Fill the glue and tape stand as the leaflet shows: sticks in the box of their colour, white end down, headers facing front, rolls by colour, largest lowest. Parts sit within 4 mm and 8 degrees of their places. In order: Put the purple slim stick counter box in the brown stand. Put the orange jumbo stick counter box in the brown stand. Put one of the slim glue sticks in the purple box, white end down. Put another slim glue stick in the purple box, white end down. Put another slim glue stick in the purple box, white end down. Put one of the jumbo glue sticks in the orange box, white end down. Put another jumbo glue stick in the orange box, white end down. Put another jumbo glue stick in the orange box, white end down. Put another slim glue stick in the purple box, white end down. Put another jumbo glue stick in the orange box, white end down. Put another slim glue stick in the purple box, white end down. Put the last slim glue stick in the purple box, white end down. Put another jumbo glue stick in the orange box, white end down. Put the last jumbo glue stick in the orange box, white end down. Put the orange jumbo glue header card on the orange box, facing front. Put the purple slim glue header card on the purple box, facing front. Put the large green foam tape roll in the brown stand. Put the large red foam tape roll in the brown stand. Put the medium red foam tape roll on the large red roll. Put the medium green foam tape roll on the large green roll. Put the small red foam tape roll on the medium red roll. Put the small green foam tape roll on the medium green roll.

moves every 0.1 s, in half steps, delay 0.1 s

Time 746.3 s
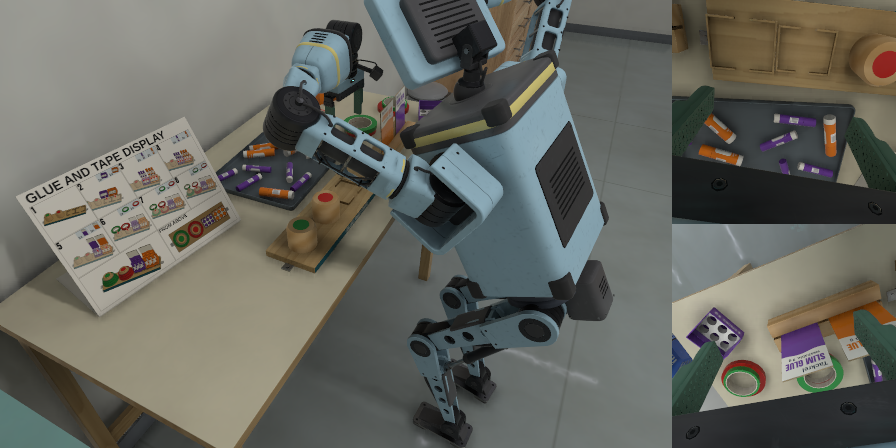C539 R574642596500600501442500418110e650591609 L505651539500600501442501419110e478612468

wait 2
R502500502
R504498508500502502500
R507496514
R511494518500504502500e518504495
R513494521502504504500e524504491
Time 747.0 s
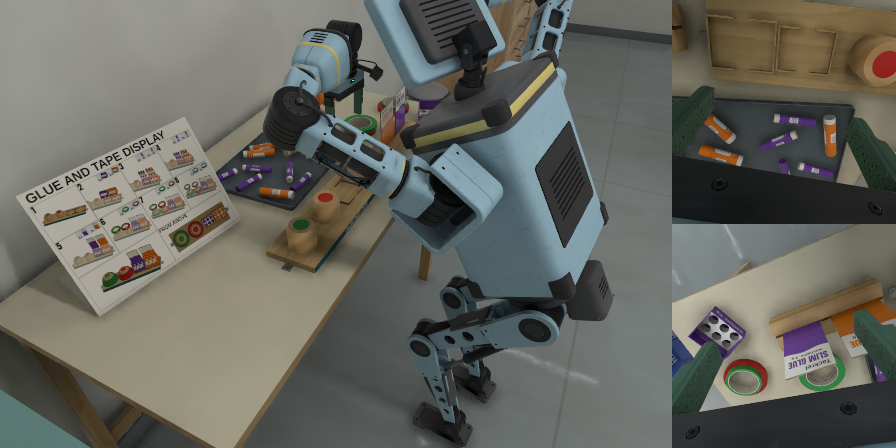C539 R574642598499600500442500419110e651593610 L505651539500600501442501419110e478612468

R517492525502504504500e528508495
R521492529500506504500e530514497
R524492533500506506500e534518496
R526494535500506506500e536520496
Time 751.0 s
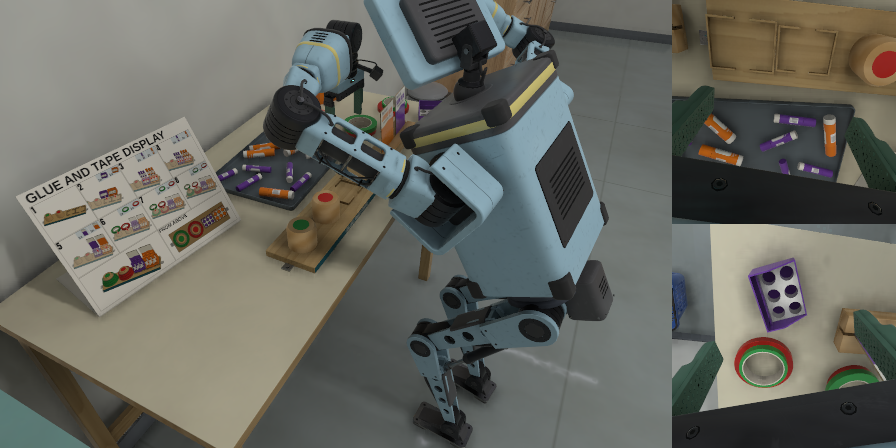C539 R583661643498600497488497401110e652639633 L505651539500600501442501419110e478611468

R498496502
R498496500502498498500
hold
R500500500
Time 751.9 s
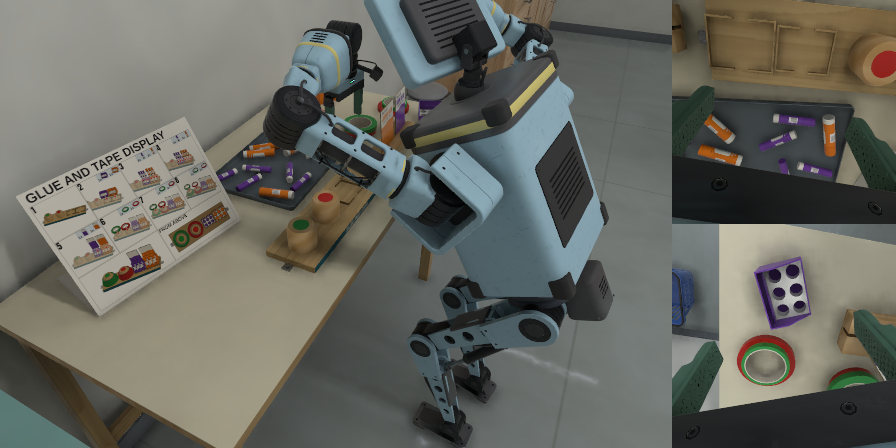C539 R583662644500600500491500400107e651639634 L504651538500600501442500419110e478611466

R502578500 L456510424504500506500
R502584500 L450512412504500508500
R502580500 L450514408504500508500
R502562500 L448514406504500508500
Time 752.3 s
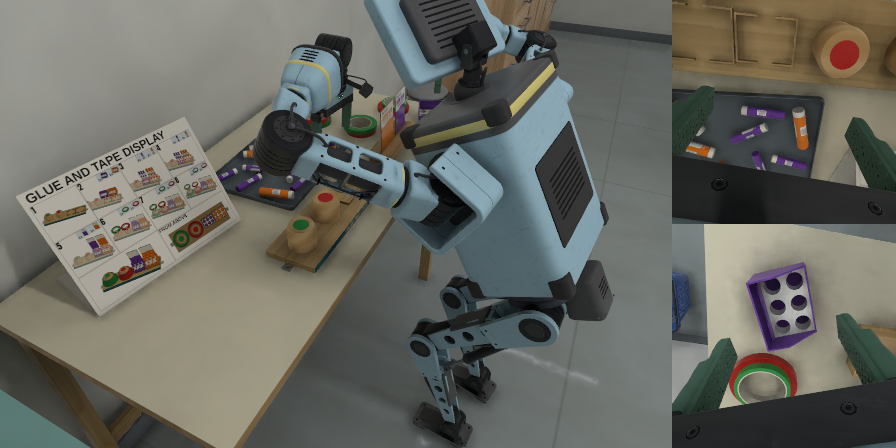C539 R583678644500600500491500400084e655644633 L495653522495600504442501419110e474616448

R500540500498500500500 L445514404504500508500e511538389
R500520500 L447514404504500508500e521538391
L448512408504500508500e527542397
L452512414504500508500e532544406
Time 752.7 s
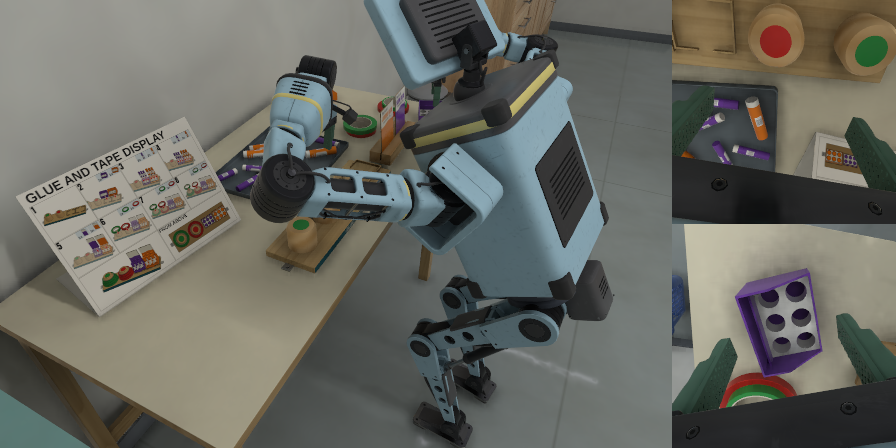C539 R583688644500600499490499400084e657646632 L483657501489599509442500419110e476625424

L456512422502500506500
L467508441502500506500
L478506461
L489502480
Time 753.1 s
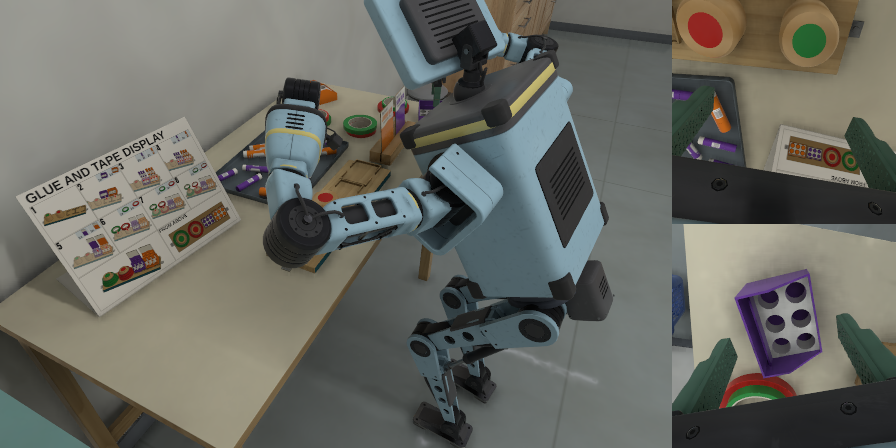C539 R583688644500600499490499400084e657646632 L474659484484598512441500419110e483634406

hold
hold
hold
R498516500500500502500
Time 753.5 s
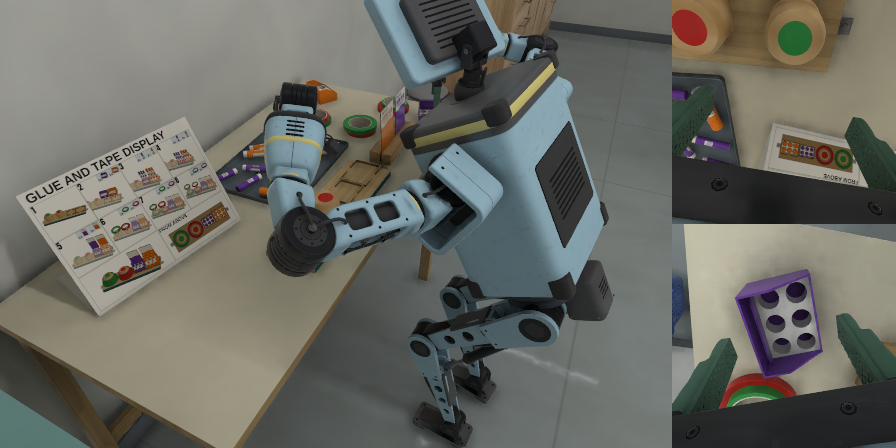C539 R583688644500600499490499400084e657646632 L473659482483598512441500419110e484635404

R498530500
R500538502500500502500
R500540502
R500540500
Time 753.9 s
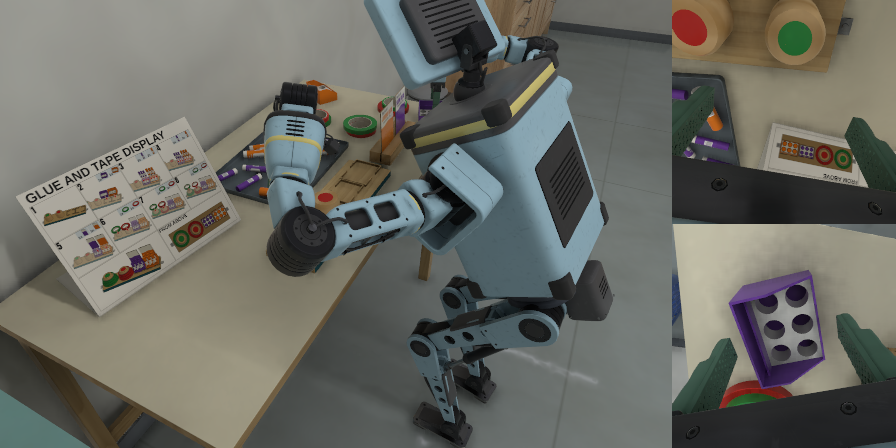C539 R583693644499600500490499400084e658647632 L473659482483598512441500419110e484635404

R500536500
R500532500
R500526498
R500516498
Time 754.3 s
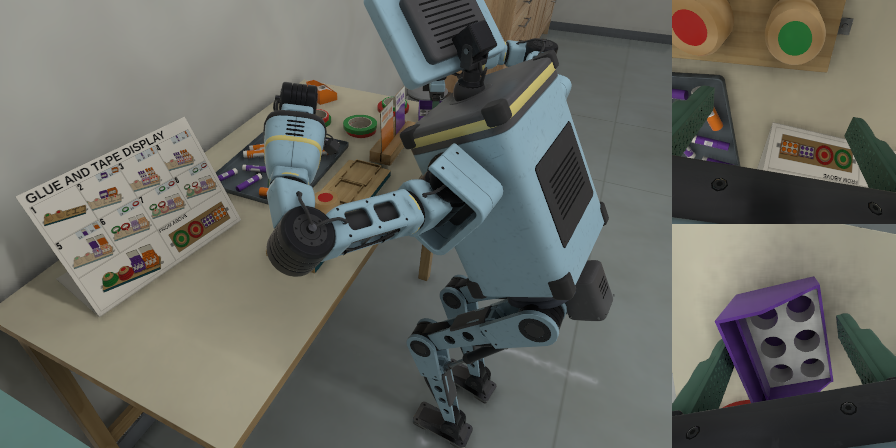C539 R583701644499600500490499400084e658649631 L473659482483598512441500419110e484635404

hold
hold
R500500500500500500497
R500500500500500500496
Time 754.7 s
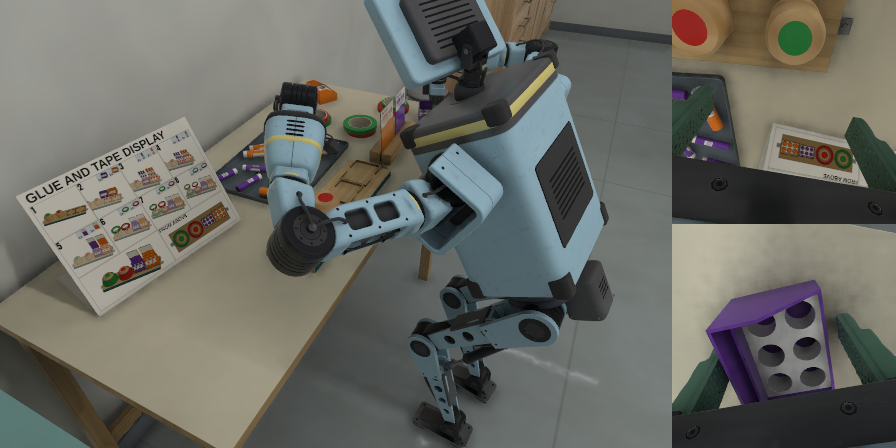C539 R583703644499600500490500400084e658649631 L473659482483598512441500419110e484635404

R500500500500500500497
hold
R500500500500500500497
hold
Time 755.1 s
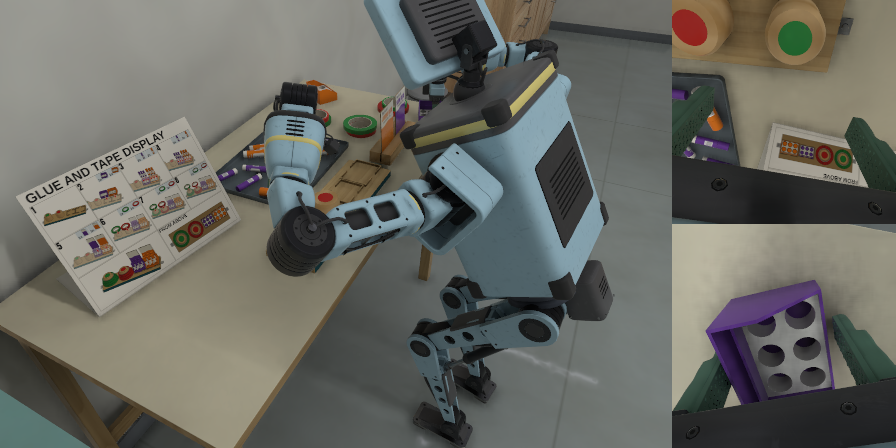C539 R583703644499600500490500400078e658649631 L473659482483598512441500419110e484635404

R500500500500500500497
hold
R500500500500500500497
hold
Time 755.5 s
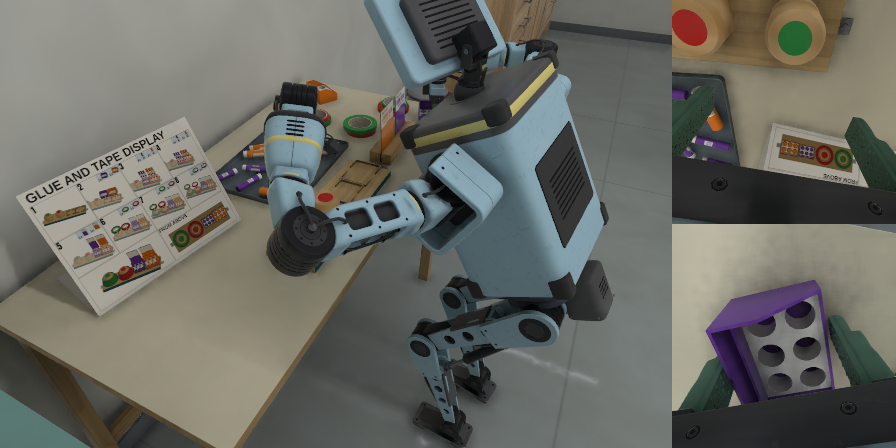C539 R583703644499600500490500400072e658649631 L473659482483598512441500419110e484635404

R500500500500500500497
hold
R500500500500500500497
hold
hold
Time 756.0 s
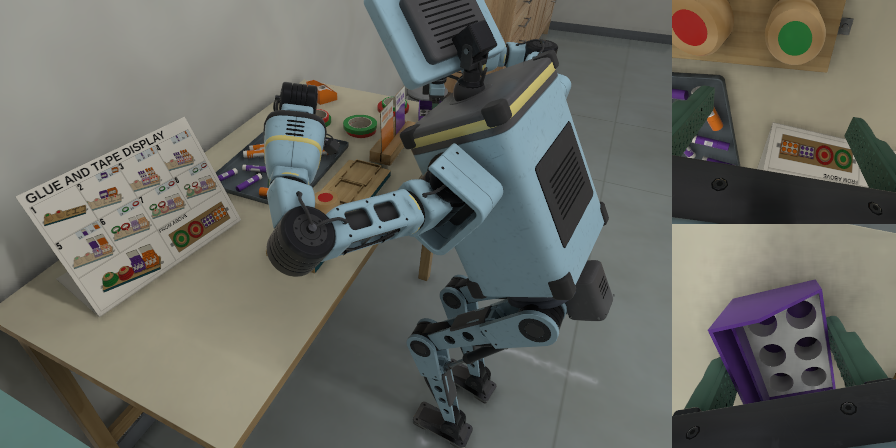C539 R583703644499600500490500400065e658649631 L473659482483598512441500419110e484635404

hold
R500478502
R500458496e500486500 Le500502500
R499448472500494500500
R497448446500488500500
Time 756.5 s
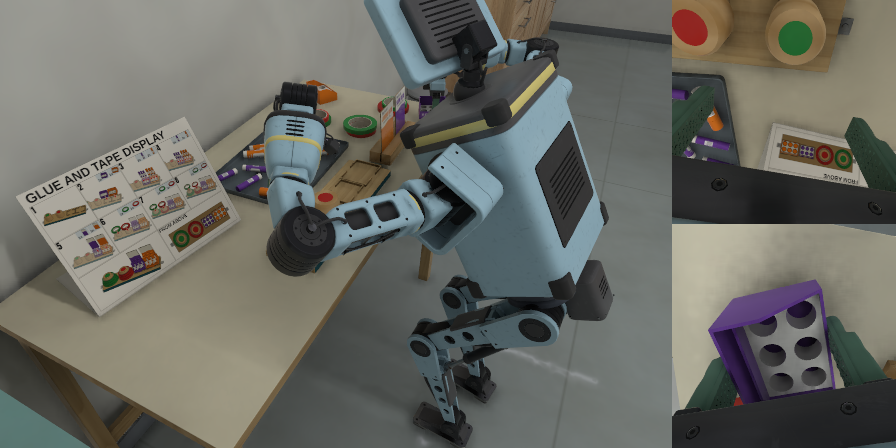C539 R583697643498600500491499400065e658648631 L473659482483598512441500419110e484635404

R496460420500484500500
R491474400500480500500
R485482393500476500500
R479484393500476500500
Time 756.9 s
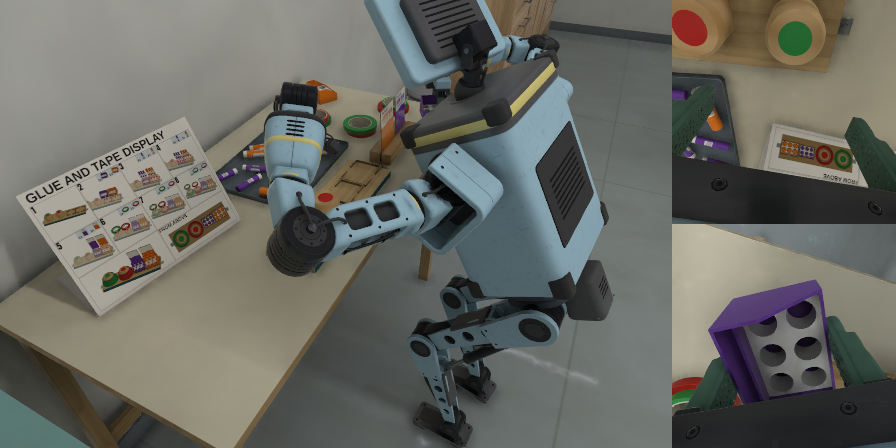C539 R581690624499600500505500400065e658646632 L473659482483598512441500419110e484636404

R473486395498474500500e445472517
R469488393498474500500
R463488396498474500500
R457492396498474500500
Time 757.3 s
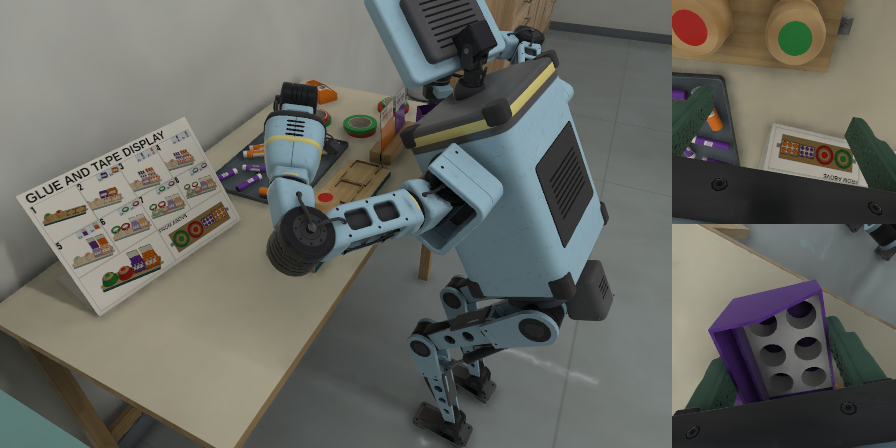C539 R576687601499600500524501403065e646641635 L473659482483598512441500419110e484636404

R451494398498472500500e378462508
R445496400498472500500e368460496
R441498403498474500500e361464483
R435500405498474500500e360470471
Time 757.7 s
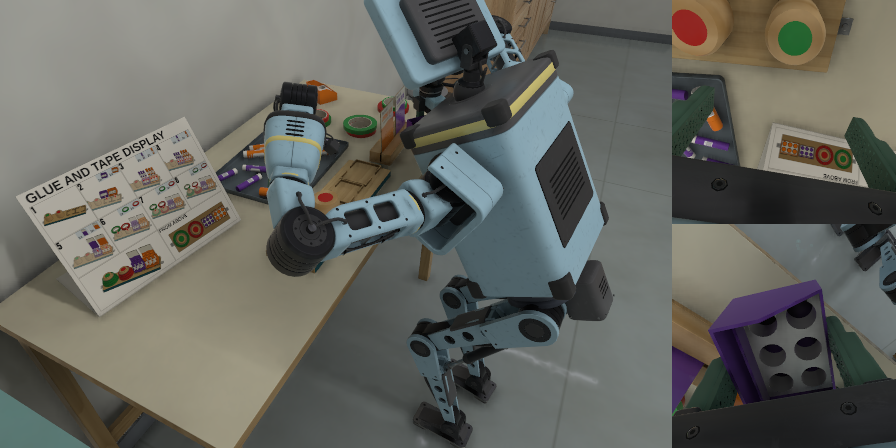C539 R565685580499600500543501410065e620632637 L473659482483598512442500419110e484636404

R432500409498472500500
R428500411498472502500
R424500416498472502500
R420500420500474500500e393494437
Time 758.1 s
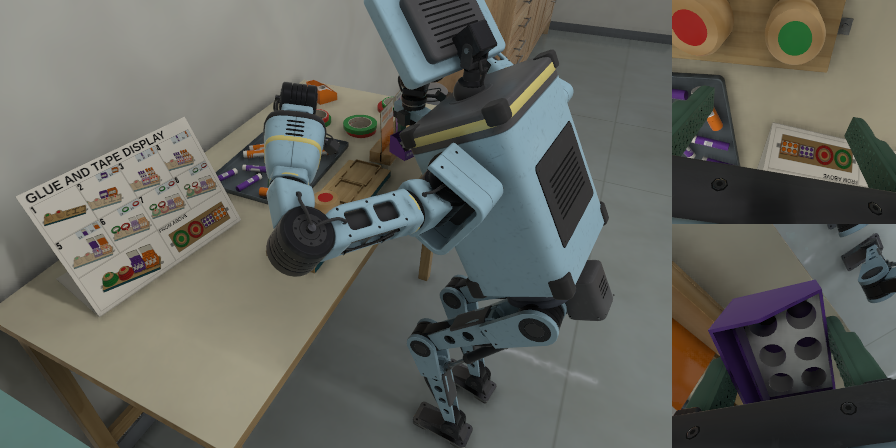C539 R550685560499600500561501420065e590627629 L473659482483598512442500419110e484635404

R416502426500474500500e405498434
R413502430498474500500e417500432
R409500434498474500500
R405500440500474502500
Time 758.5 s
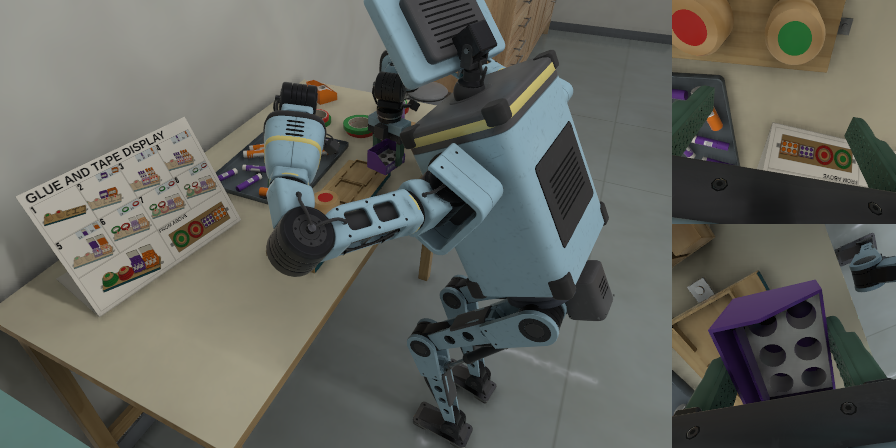C539 R532685545500600500575500434065e569627614 L473659482483598512442500419110e484636404

R401500447500476502500
R402504451500478500500
R416518462500480500500
R433534471498484502500
